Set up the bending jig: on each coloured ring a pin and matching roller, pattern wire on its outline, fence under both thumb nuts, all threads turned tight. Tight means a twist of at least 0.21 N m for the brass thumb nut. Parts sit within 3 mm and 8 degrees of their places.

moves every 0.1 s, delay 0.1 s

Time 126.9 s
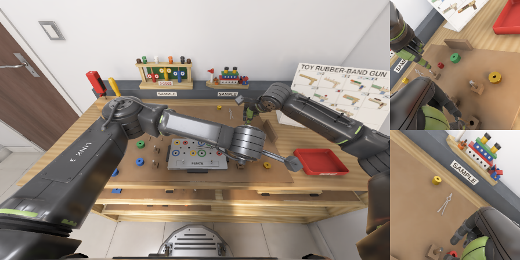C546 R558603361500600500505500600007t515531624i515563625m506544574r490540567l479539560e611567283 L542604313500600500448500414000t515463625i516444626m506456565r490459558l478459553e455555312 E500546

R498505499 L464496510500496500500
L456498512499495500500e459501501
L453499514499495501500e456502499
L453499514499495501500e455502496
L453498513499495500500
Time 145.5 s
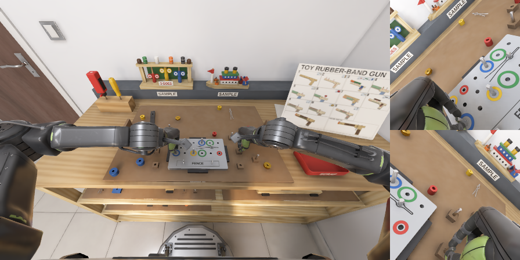C546 R547611329500600500495500600000t515537624i516556625m506545566r490542558l478541553e618570273 L478611329503600502475502403003t515467624i516443626m507455565r490459559l478459553e394561296 E500546

Lt500501500i500496500m500501506r500501504
Li500499500r500501505l500501504
R500496499 Lt500498500i500501500m499500503r500500502l501501503
R500491499 Lm499500502r500500502l500500502
R499485499 L500496499m500500502r500500501l501500501
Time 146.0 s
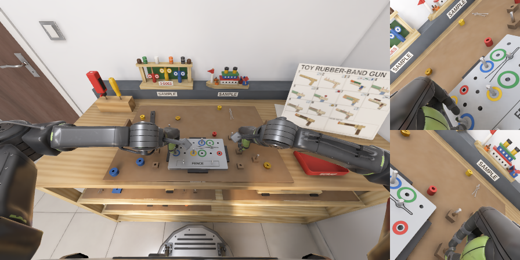C546 R547610329500600500495500600000t515537624i516556625m506545566r490542558l478541553e618569273 L478611329503600502475503403007t515469625i515438626m506456571r490460565l479461559e394561296 E500546

R499482500 L500491499m500500502
R493484499500499500500 L499486499m500500502r500500501
R483489496500498500500 L499483499
R471494494499496500500 L493485500500499500500t500501500i500499500
R462497493499494499500 L484490502500498500500e490490491
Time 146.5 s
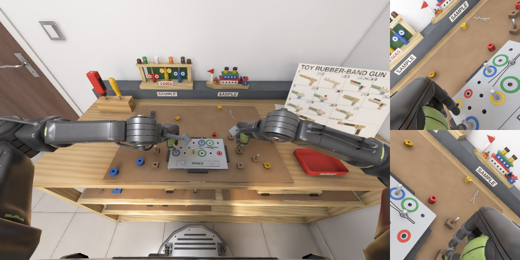C546 R542603329500600500492500600000t515537624i516556625m506545566r490542558l478541553e616568277 L478605329503600502475503403006t515468625i515438625m506456574r490460566l479461559e393558296 E500546

R460500493499494499500 L473495504499496501500
R464503493499495500500 L463497506499495502500
R474505495499496500500e482503516 L462500505499495502500
R487507496 L467502504499495501500
R497506498500499500500 L477505503499496501500
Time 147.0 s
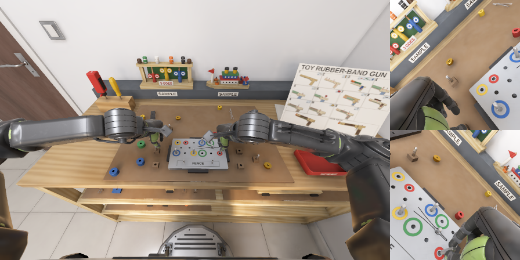C546 R525605326501600498483503598000t515537624i516556625m506545566r490542558l478541553e604570290 L462603331501600501483501401008t515469625i516437625m506456574r490460566l479461559e384555287 E500546

L489507502
L497506500
hold
hold
hold
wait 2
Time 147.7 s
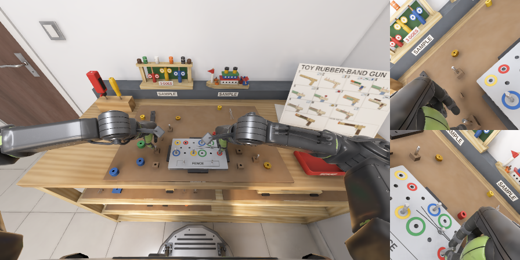C546 R525607326501600497482503598000t515537624i516556625m506545566r490542558l478541553e603571291 L456606332500600500486500401008t515469625i516437625m506456574r490460566l479461559e380556282 E500546

R501499499
L501498499
R501499499
L501499499
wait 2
R501500499
R501501500
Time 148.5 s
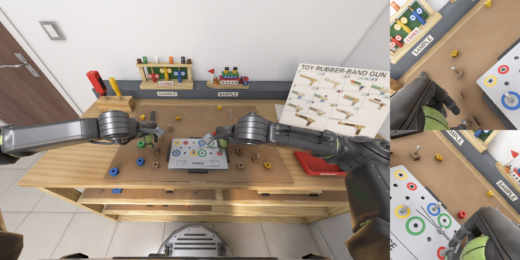C546 R525607326501600498482503598000t515537624i516556625m506545566r490542558l478541553e604571290 L457606332500600500486500401008t515469625i516437625m506456574r490460566l479461559e380556283 E500546

R501501500
R502500500
R502501500
L500500499
R501501499 L500506499
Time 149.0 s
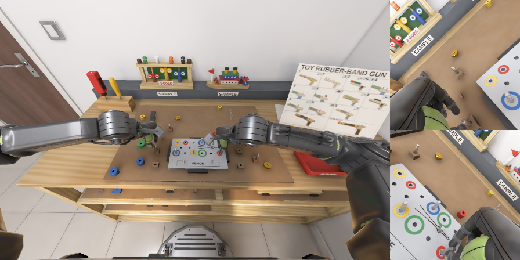C546 R526608326501600497482503598000t515537624i516556625m506545566r490542558l478541553e604572290 L457606332500600500486500401008t515469625i516437625m506456574r490460566l479461559e380556283 E500546

R501501500 L500512499
R500502499 L500512499
R500502499 L501509499
L501505499
hold
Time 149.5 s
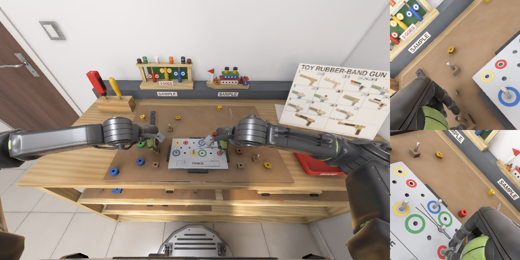C546 R526609326501600497482503598000t515537624i516556625m506545566r490542558l478541553e604572289 L457611332500600500486500401008t515469625i516437625m506456574r490460566l479461559e380558282 E500546

hold
Lt500494500i500505500
R500499499
Lt500494500i501505500
Lt500495500i501506500
Lt500495500
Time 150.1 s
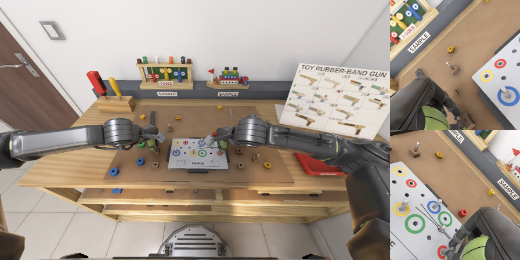C546 R526609326501600497482503598000t515537624i516556625m506545566r490542558l478541553e604572289 L457612332500600500486500401000t515464625i516442626m506456574r490460566l479461559e380559283 E500546

Lt500498499i500502499
Lt501494497i501506497m500501498r500500499l500500499
Lt501493497m500500497r500500497l500500497
Lt500492498i501508498
Rt500505499i501493498 Li501507498m500500497r500500497
